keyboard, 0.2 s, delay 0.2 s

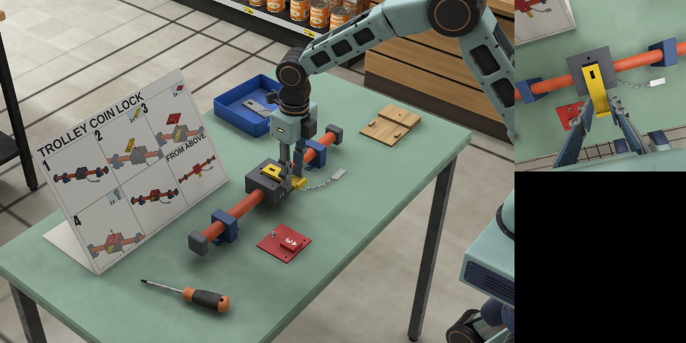R 73 1068 1308, 0 100 0, 63 0 77, 31. Base. Camera 2025, 0 63 78, 100 1 0

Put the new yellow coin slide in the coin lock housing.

> f4 x6
